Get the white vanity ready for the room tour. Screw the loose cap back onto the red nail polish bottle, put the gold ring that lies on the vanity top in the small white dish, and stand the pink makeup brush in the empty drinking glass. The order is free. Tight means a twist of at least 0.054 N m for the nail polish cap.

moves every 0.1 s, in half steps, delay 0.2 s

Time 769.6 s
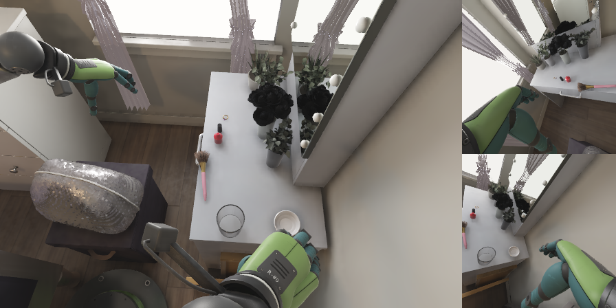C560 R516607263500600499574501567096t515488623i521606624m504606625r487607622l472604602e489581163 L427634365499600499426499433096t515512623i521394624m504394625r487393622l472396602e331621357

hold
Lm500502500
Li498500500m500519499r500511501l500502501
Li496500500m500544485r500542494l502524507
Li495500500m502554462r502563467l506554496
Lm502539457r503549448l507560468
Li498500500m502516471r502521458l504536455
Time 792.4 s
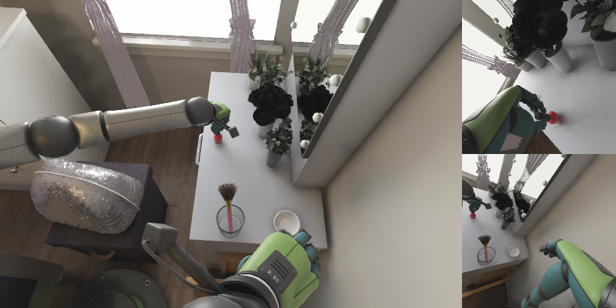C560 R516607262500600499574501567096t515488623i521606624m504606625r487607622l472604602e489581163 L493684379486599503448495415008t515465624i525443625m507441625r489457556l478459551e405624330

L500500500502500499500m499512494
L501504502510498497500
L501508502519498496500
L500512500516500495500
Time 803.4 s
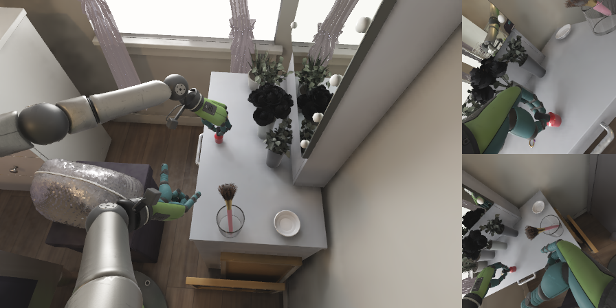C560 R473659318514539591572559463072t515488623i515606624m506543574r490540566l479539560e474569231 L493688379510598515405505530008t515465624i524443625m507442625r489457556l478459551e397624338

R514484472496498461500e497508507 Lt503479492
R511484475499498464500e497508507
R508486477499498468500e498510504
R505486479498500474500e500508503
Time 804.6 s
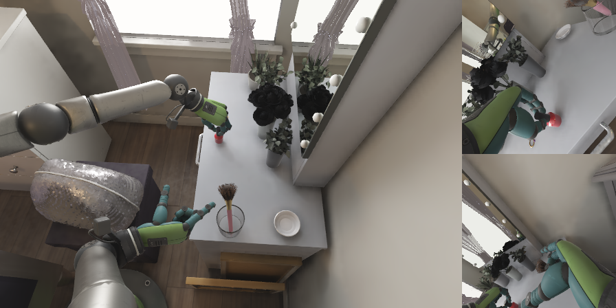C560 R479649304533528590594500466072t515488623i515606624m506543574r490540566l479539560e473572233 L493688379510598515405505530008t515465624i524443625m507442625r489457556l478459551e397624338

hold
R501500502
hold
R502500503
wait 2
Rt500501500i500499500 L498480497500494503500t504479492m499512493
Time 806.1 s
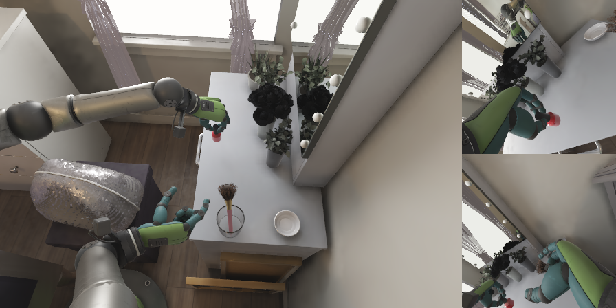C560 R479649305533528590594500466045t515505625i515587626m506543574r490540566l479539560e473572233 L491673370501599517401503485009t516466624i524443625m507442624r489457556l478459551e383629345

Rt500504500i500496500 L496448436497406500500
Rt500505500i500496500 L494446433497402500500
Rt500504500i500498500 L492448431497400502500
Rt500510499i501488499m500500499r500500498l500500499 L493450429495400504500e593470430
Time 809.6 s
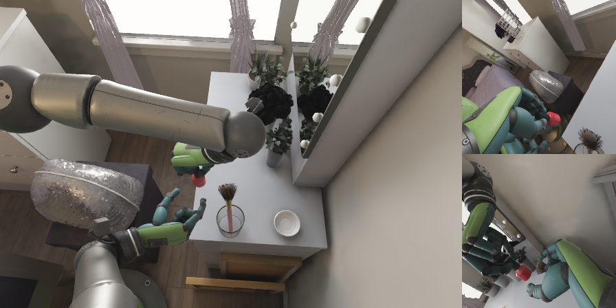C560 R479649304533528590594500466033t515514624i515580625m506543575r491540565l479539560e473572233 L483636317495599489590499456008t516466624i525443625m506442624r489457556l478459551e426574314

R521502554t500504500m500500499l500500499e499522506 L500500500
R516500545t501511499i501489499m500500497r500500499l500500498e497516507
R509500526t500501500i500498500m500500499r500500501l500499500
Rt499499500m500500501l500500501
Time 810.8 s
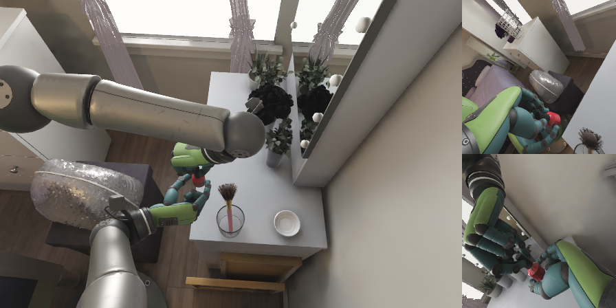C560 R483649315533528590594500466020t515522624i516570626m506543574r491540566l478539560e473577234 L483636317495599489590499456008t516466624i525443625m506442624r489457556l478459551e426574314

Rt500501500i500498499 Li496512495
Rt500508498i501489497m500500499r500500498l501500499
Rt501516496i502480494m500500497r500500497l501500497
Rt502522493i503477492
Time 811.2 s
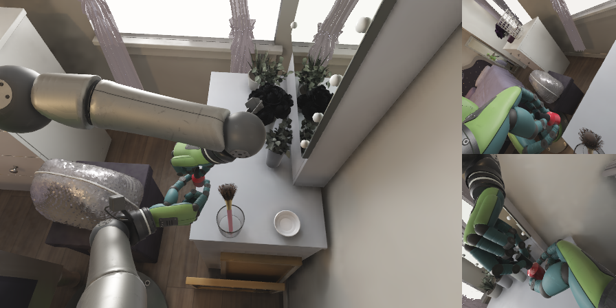C560 R483649315533528590594500466017t515524624i515568625m506544574r491540566l478539560e473577234 L483636317495599489590499456008t515466624i523443625m506442624r489457556l478459551e426574314

Rm500500497r500500497l500500497
Ri504478493m500500497r500500497
Rm500500497l500500498
Rm500500497r499500497l501501498
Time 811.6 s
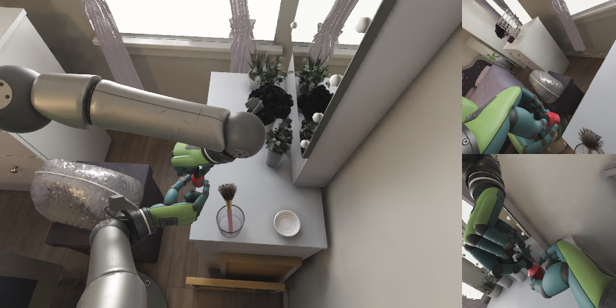C560 R483649315533528590594500466014t515526624i515566625m506544571r491540562l479539556e473577234 L483636317495599489590499456008t515466624i523443625m505442624r489457556l478459551e426574314

L500500500500506500500
Ri503477492m500500497r500501497l500501498 L502500499500542500500e490490517
L502500499500580497500e481472531
Rt502521494m500500497r500501498l500500498 L502500496500596497500e473456537
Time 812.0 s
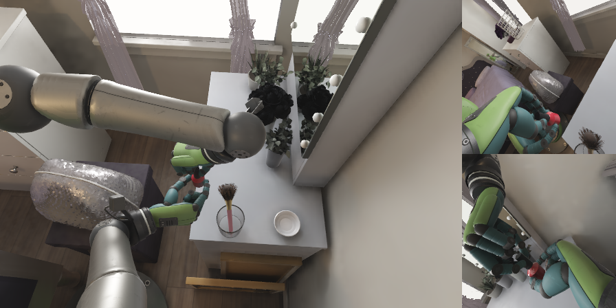C560 R483649315533528590594500466014t515526624i516566625m506544567r490540559l479540554e473577234 L483636318495599489587499451008t515466624i523443625m505442624r489457556l478459551e425573315

L502498496500600497500e470450537
L502498496502602499500e464452539
Rm500501499r499501499l500501499 L500498497502600499500e460458544
L500498497499602498500t501478492m500509496e452476557
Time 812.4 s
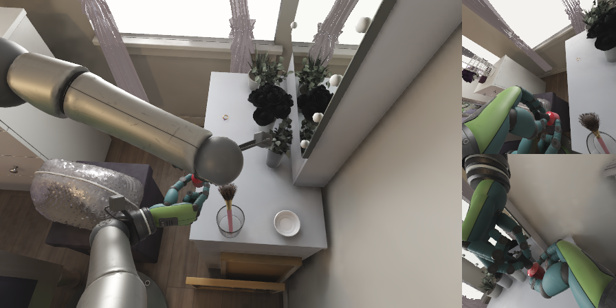C560 R483649315533528590594500466014t515526624i516566625m506544564r490541557l479541552e473577234 L483637317489599495534499406008t515466624i523442625m505442624r489457556l478459551e418564323

L500498497499600498500e445492567
Rt501521494r500502499 L500498497500598497500e442494564
L499498496500598497500e437492560
L498496497500600497500e432496559
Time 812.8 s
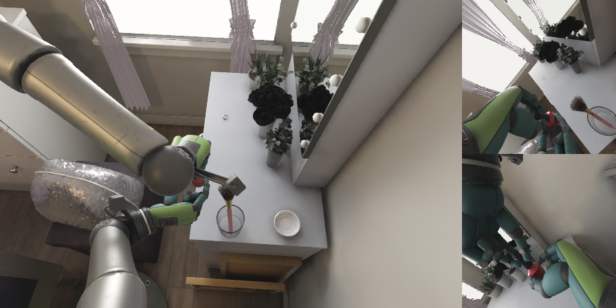C560 R483649315533528590594500466015t516526624i516566625m506545563r490542556l478542551e473577234 L483637317488599504459499409009t515466624i523443625m505442625r489457556l478459551e407560336

L497496500500602497500e429502559
L497496500500600497500e433510554
L499496498500596497500e440516546
L500496500500586497500e453516534
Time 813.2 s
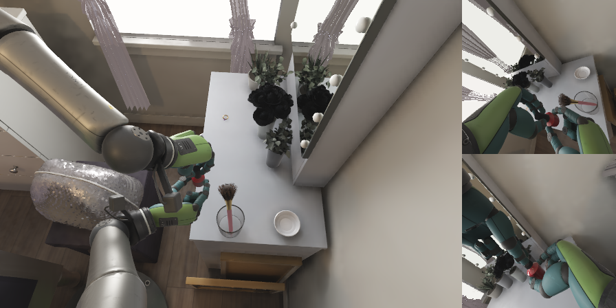C560 R483649315533528590594500466015t516526624i516566625m506545563r490543556l478542551e473577234 L483637317493599510412499453009t515466624i523443625m505442625r489457556l478459551e396560345

L501496502500574497500e466518525
L501496502499572498500e474524522
R500504500500500500500 L500496503499568498500
L500496503500568497500e487562519
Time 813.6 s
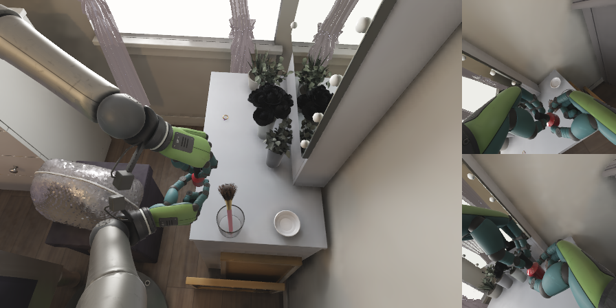C560 R483649315533528590594500466015t517526624i516566625m506545563r490543556l478542551e473577234 L483637317501599512402498522009t515466624i523443625m505442625r489457556l478459551e385565354

L500498503500568497500e496590518
L499498506502576499500e509604506
Rt498521494 L499498506502584499500e527584490
L498500504502592499500e547552476
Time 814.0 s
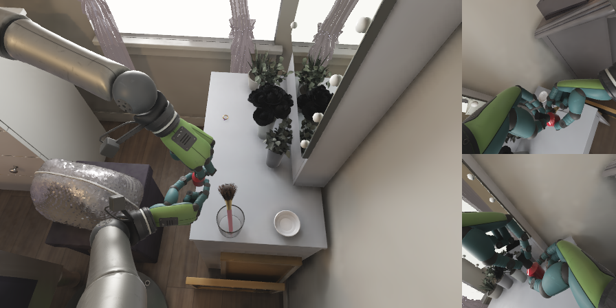C560 R483649315533527590594500465015t517526624i516566625m506545563r490543556l478542551e473577234 L483637317507599509426499567009t515465624i523442625m505442625r489457556l478459551e384582357

L498500501502598499500e566528462
L500500500503602500500e579514448
L500502500503600500500e586502438
R499502498 L499500498501586502500e577492439
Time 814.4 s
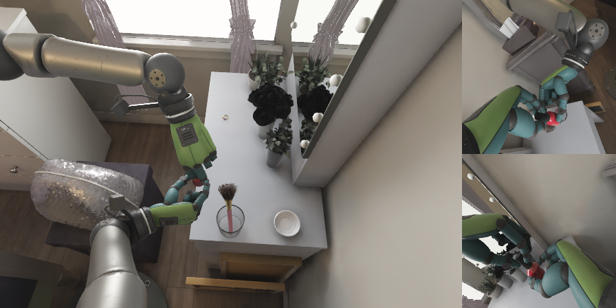C560 R483649315533527590594500465015t517526624i516566625m506545563r490543556l478542551e473577234 L483637317512599502486500599009t515465624i523442625m505442625r489457556l478459551e396590350

L499500498501566502500e560484447
L498500501503554500500
L500500500503552500500
L500500500504550502500
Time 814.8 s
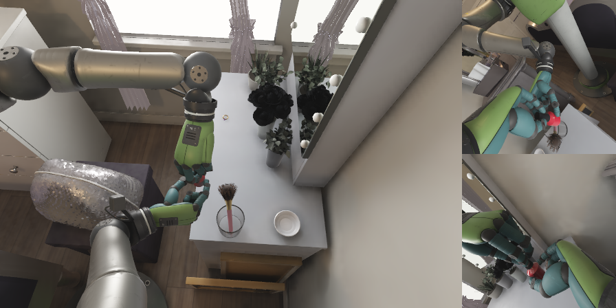C560 R483649315533528590594500465015t516526624i516566625m506545563r490543556l478542551e473577234 L483637317512599495537500593008t515465624i523442625m505442625r489457556l478459551e407589341

L500500500506550501500t499479492i498514494
L500500500504550499500
L500500500503550500500e536478447
L499500498504540502500e529470454
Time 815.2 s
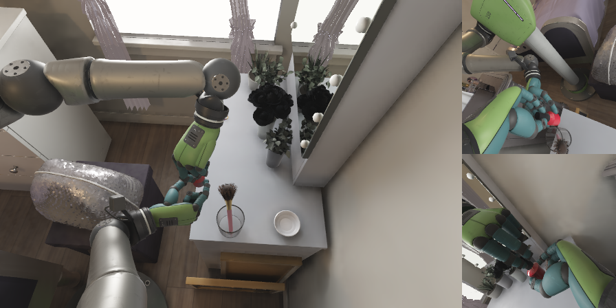C560 R483649315533528590594500465015t516526624i516566625m506545563r490543556l478542551e473577234 L483637317510599491569499573008t517465624i523441625m505443625r489457556l478459551e416588331

L500498500503526500500e519472469
L498500501501518502500t496479492e514480478
L500500500501516502500e512484479
L502500499502516499500e510486480
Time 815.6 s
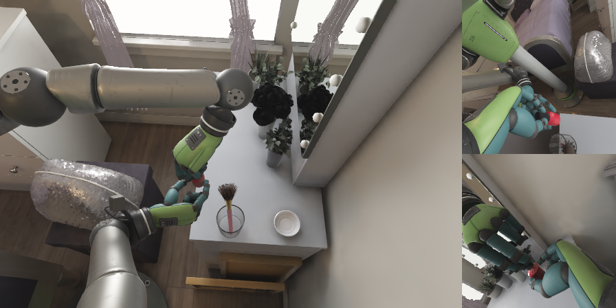C560 R483649315533528590594500465015t515525624i516566625m506545563r490543556l478542551e473577234 L483637317507599490586499551008t518465624i523441625m505443625r489457556l478459551e422583323

L500500500500518500500e510486480
R500500500500500500500 L498500501498494501500t494480492e497506507
hold
L498500501500494500500
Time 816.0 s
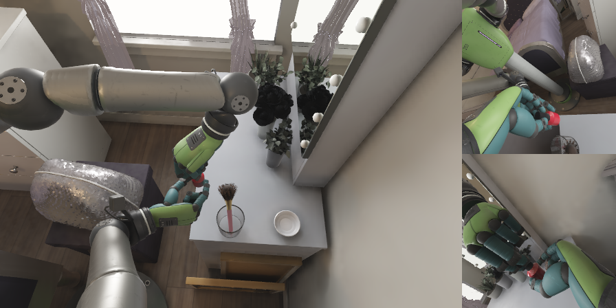C560 R483649315534528590594500465015t515525624i516565625m506545563r490543556l478542551e473577234 L483637317506599489591499540008t518465624i523441625m505443625r489457556l478459551e423581319

R500500500
Lt493480491m501508496
L500500500500488500500
L500498500500466500500
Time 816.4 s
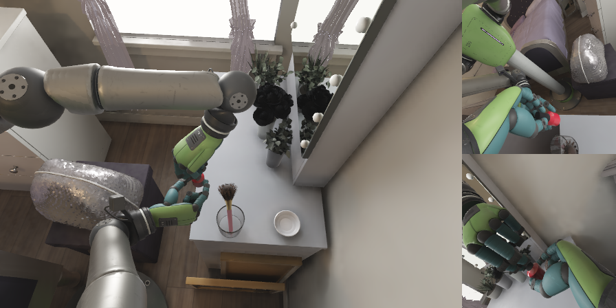C560 R483649315534528590594500465015t515525624i516565625m506545563r490543556l478542551e473577234 L483637317506599490589499546008t518465624i523441625m505443625r489457556l478459551e423581321

L500498500498450501500
L498498501498446501500
L499498498500456500500
hold
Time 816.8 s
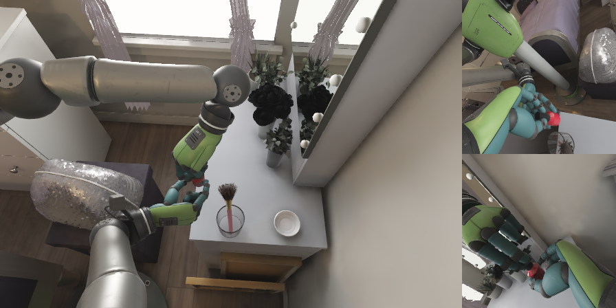C560 R483649315534528590594500465015t515525624i516565625m506545563r490543556l478542551e473577234 L483637317508599492574500568009t515465624i523442625m506442625r489457556l478459551e417581329

Lt498480492i498512495
L503498500
hold
Rt499523493i503479493 L500498500500500500500t500480493m499511495
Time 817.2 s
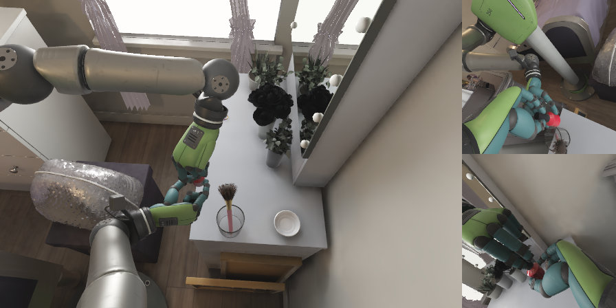C560 R483649315534528590594500465015t516525624i516565625m506545563r490543556l478542551e473577234 L483637317510599493563499577009t512465624i523443625m507441625r489457556l478459551e415581332

hold
hold
L500498500500484500500e489490513
L502498499500472500500t501479492i498511496
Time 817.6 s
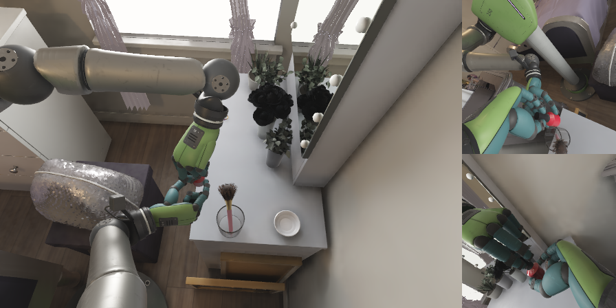C560 R483649315534528590594500465015t516525624i516566625m506545563r490543556l478542551e473577234 L483637317509599493563499578009t512465624i523443625m506441625r489457556l478459551e415581332

L500496500500478500500
hold
hold
Lt503479492m499512494
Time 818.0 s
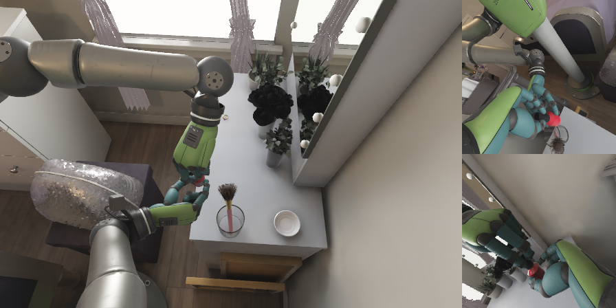C560 R483649315533528590594500465015t516526624i516566625m506545563r490543556l478542551e473577234 L483637317510599495552499586008t512466624i524444625m506441625r489457556l478459551e412579336

Rt498516495i502483495
Rt500506499i501494499
Rt500499500i500501500
Rt500499500i500501500 Lt504478492
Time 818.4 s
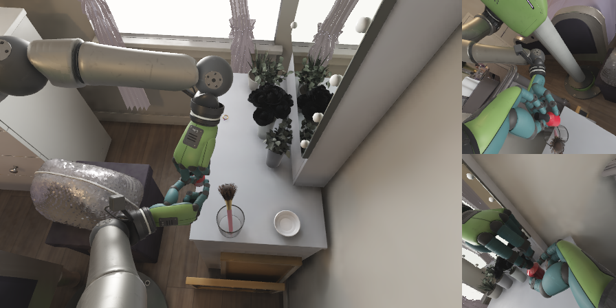C560 R483649315533528590594500465015t516526624i515567626m506545563r490543556l478542551e473577234 L483637317510599495552499586008t512466624i524444625m506441625r489457556l478459551e412579336

Rt499498500i500501500
Rt499498500i500501500
Rt499494500i500505500m500500502r500499501l500499501
Rt500493500i500508499m500499506r500499502l501498503 Lt505478492
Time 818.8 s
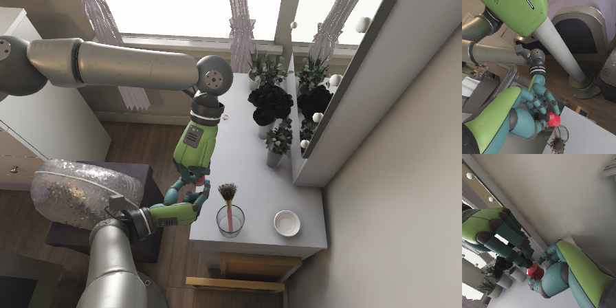C560 R483649315533528590594500465018t516524624i515569626m506545563r490543556l478542551e473577234 L483637317510599495552499586008t512466624i524444625m506441625r489457556l478459551e412579336

Rt500495500m500500506r500498506l501498505
Rt500497500m500500506r500499504
Rt499499500m500500505r500497504
Rm500499504r500498504l500500502
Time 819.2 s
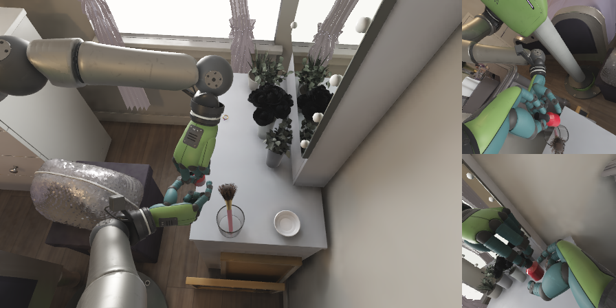C560 R483649315533528590594500465028t516517624i515577625m506544569r490541560l479539555e473577234 L483637317510599495552499586008t513466624i524444625m506441625r489457556l478459551e412579336

hold
Rm500500501l500500502
Rr500501501 Lt505478491
R499500496t500497500i500503500r500501501l500500502 L502500506
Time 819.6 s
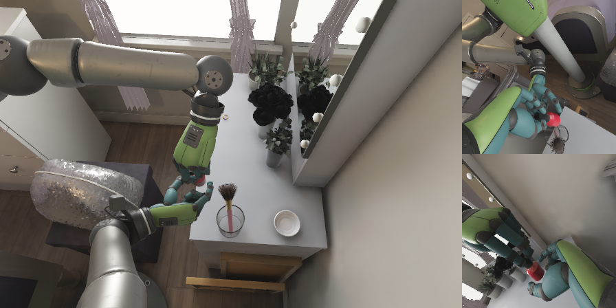C560 R483649315533528590594500465029t515516624i515577625m506543573r490539564l478539557e473577234 L483637317510599495552499586008t513466624i524444625m506441625r489457556l478459551e412579336

R491498477r500501501 L509502530500496500500
R484496457e506484488 L519508558500490500500
R487486445l501500500e508472484 L523520572500470500500i497512495
R495472442e510460476 L521532576500448500500
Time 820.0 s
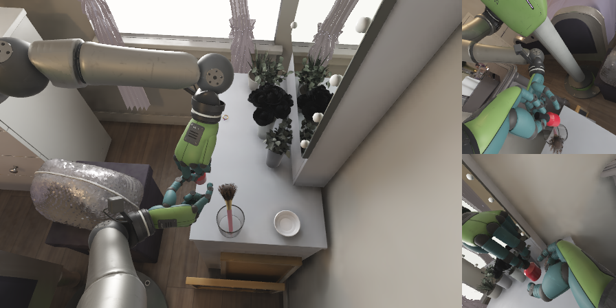C560 R482649313533528590594500465032t515514624i515580625m506544574r490540566l478539559e473577233 L484637320510599495551499586008t514465624i524443625m505442625r489457556l478459551e413580335

R504458448e513452466 L518540576500434500500
R513448456e514446458 L518544569500428500500
R521444460e513444453 L516546563500426500500
R522444462 L516546560500428500500
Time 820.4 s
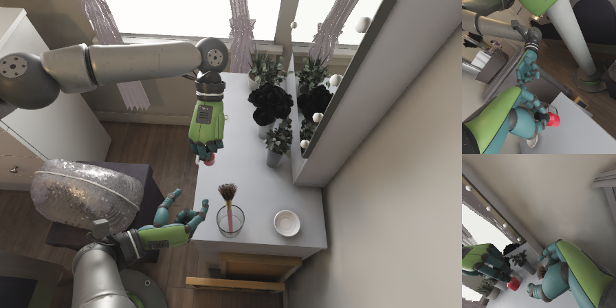C560 R481644301533528590594500465033t515513624i515580625m506544574r490540566l479539559e475569228 L488643336512599498520500598008t514465624i523443625m505442625r489457556l478459551e414586334

R523442464 L515548561500428500500
R521442465 L515550558500428497500
R521442465 L515550558500426497500
R521442465 L514552557499426498500
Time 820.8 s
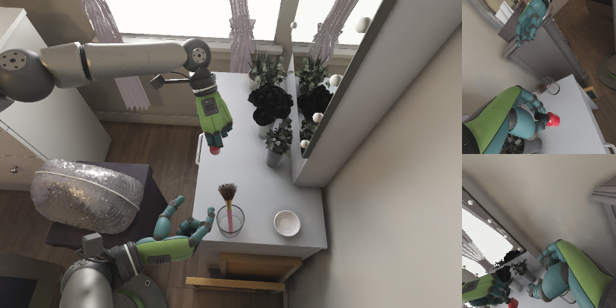C560 R485631293534528590594500465033t515513624i515580625m506544574r490540566l479539559e478557217 L492653349510599504466499594008t514465624i523443625m505442625r489457556l478459551e406591342

R523442461 L515554555500426500500
R522442462e500460426 L516554553502430499500t505478492
R523442464e502470417 L516554550502430499500
R523444464e506484406 L515554548500432497500
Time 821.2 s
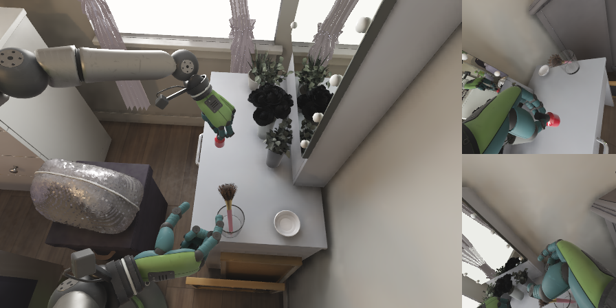C560 R491617284534528590594500465033t515513624i515580625m506544574r490540566l479539559e478544199 L495666363506599510418499558008t514465624i523443625m505442625r489457556l478459551e398596348

R521444465e511500399 L513556542500438497500
R520446466e512514400 L510556535500450500500
R516456471e509518417 L507552520500468500500
R514466478e505520435 L504548509502484499500
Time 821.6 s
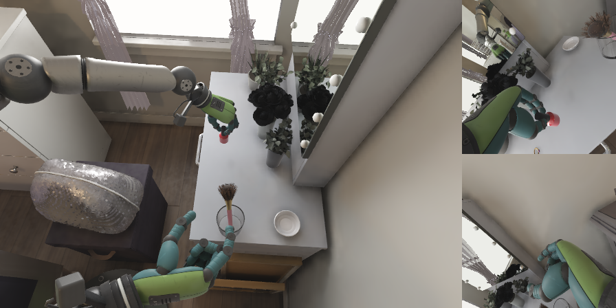C560 R495606277534528590594500465033t515513624i515580625m506544574r490540566l479539559e479542184 L498677373502599512402500518008t516466624i523443625m505443624r489457556l478459551e400598346

R507482490502498499500 L501528502
L500510500
hold
hold
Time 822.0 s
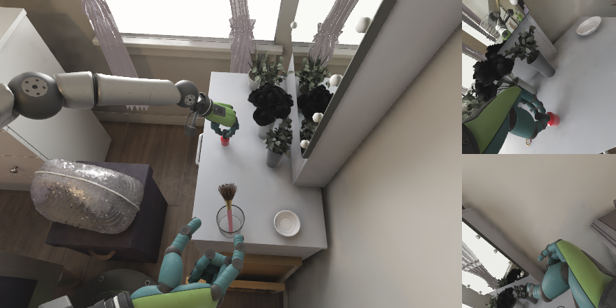C560 R498599272533528590594500465033t515513624i515580625m506544574r490540566l479539559e480545170 L498686375500599512400500503008t516466624i523443625m505443624r489457556l478459551e403604342

hold
Lt502478491m500510495
L500502500
L500506500
L500510500
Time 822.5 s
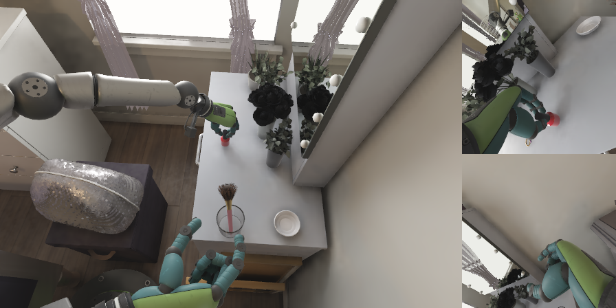C560 R498599272533527590594500465033t515513624i515580625m506544574r490540566l479539559e480545170 L498686375501599513400500503008t515466624i523443625m506442624r489457556l478459551e404605342

L500510500
L498512501
L498512501
L501510502
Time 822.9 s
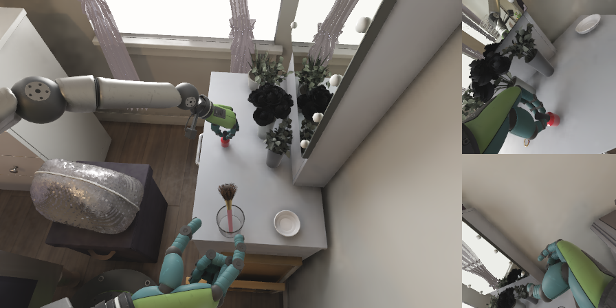C560 R498599272533527590594500465033t515513624i515580625m506544574r490540566l479539559e480545170 L498689375501599512400500503008t515466624i523443625m506442624r489457556l478459551e404607341

L500500500
hold
hold
hold
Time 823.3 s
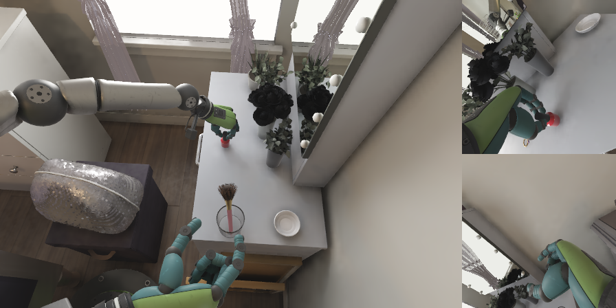C560 R498599272533527590594500465033t515513624i515580625m506544574r490540566l479539559e480545170 L499689376501599513400500503008t515466624i523443625m506443624r489457556l478459551e404607340

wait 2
Lt501487496i499507497m500505497
Lt500499500i500501500m500501500
Lt500501500i500499500m500499500
Lt500501500i500499500m500499500
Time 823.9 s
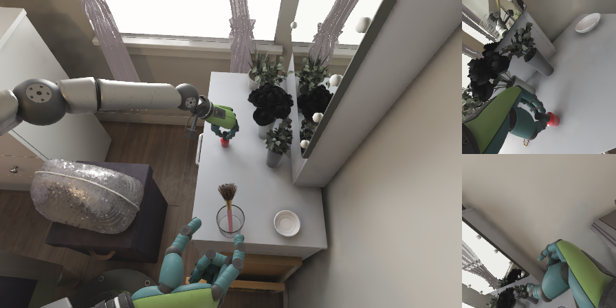C560 R498599272533527590594500465033t515513624i515580625m506544574r490540566l479539559e480545170 L499689375501599513400500503009t515466624i524442625m506442624r489457556l478459551e404607340

Lt500502500i499498500m500498500
Lt500502500i499497500m500497500
Lt500508500i500490500m500491500r500502502l500501502
Li500490500m500491500r500501504l500501503
Lr500501503
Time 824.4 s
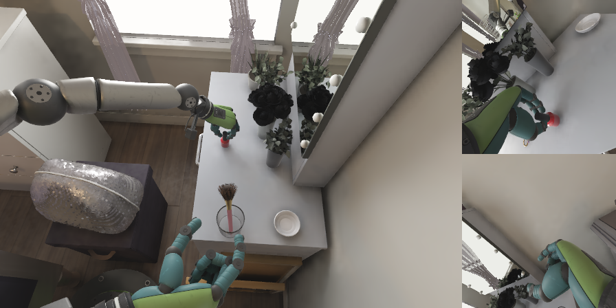C560 R498599272533527590594500465033t515513624i515580625m506544574r490540566l479539559e480545170 L499689375501599513400500503015t515469624i523440625m506439625r489457556l478459551e404607340

Li500498500r500501506l501501505
Lm501499500
Lr500501505l501501504
hold
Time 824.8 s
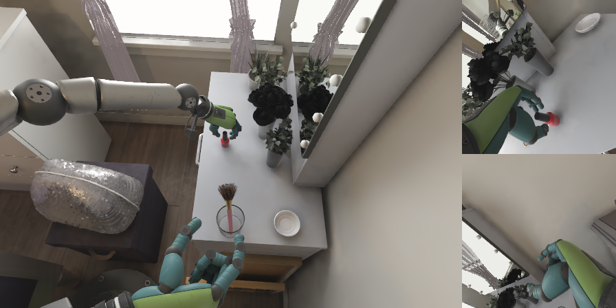C560 R498599272533527590594500465033t515513624i515580625m506544574r490540566l479539559e480545170 L499689375501599513400500503031t515476624i523430625m506430625r490459562l478460556e404607340

hold
L500480500
L500462500498498501500
L499450506496492501500
